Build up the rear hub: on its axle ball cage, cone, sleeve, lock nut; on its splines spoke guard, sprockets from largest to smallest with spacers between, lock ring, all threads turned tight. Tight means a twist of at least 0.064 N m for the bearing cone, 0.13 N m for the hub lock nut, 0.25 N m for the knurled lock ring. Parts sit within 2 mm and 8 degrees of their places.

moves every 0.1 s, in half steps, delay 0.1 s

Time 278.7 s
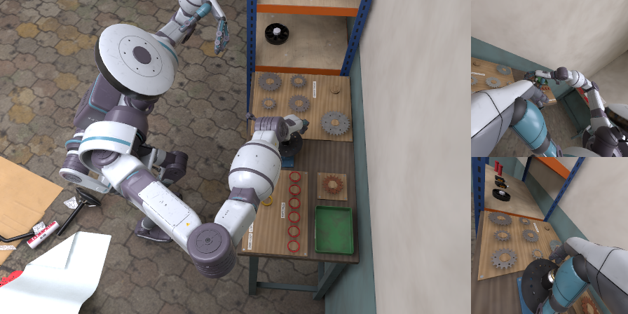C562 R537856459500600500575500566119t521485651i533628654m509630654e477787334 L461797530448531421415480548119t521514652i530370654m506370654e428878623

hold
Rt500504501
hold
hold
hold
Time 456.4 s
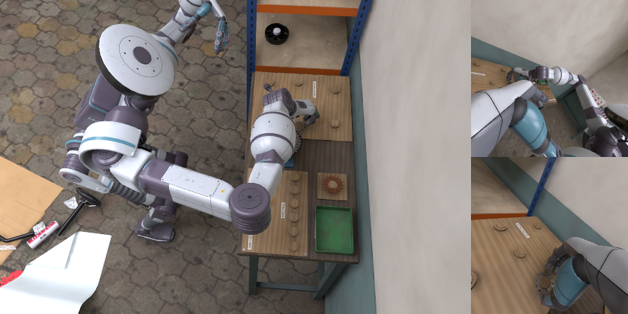C562 R553873489499600500594501534045t522525653i534591655m509591655e503797367 L461797530448531421415480548119t521514652i530370654m506370654e428878623

R500512500
hold
R500500500
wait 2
Rt500503500i500495500m500496500
Rt500506500i500492500m500492500
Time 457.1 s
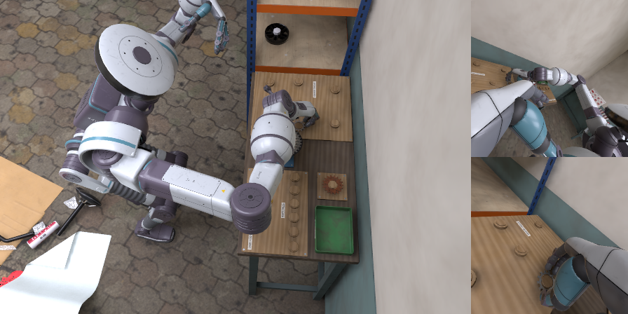C562 R553876489500600500594500534045t522525653i534591655m509591655e503798368 L461797530448531421415480548119t521514652i530370654m506370654e428878623

Rt500510500i500489500m500489500
Rt500499500i500499499
Rt500503499i499498499m500498498
hold
hold
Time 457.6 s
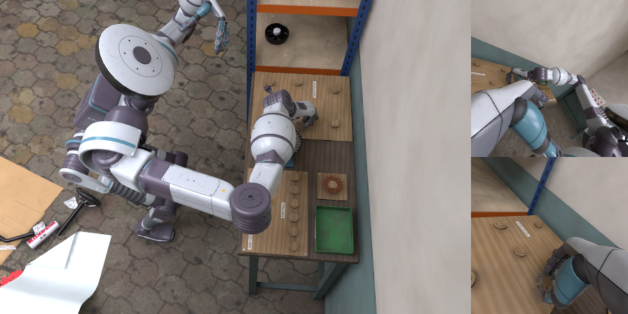C562 R553875489500600500594500534033t522531653i534584654m509585655e503798368 L461797530448531421415480548119t521514652i530370654m506370654e428878623

hold
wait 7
R500500500
R500498500
R500496500
R498496500
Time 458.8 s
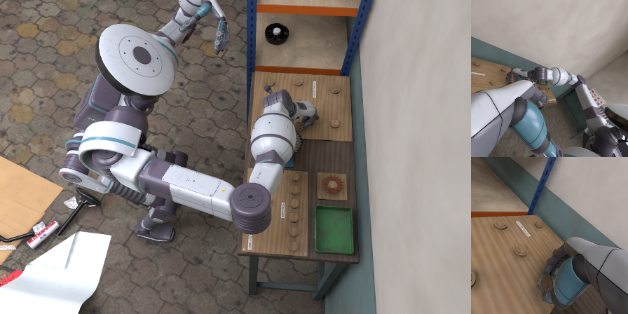C562 R553875489499600500594501534032t522532652i533584654m509585654e503798368 L461797530448531421415480548119t521514652i530370654m506370654e428878623

R498494500t500502500i500497500m500497500
R500492500
R500486500t500502500
R498474498t500502500i500498499m500497499
R498456498t500503499i500497499m500497499e493474493
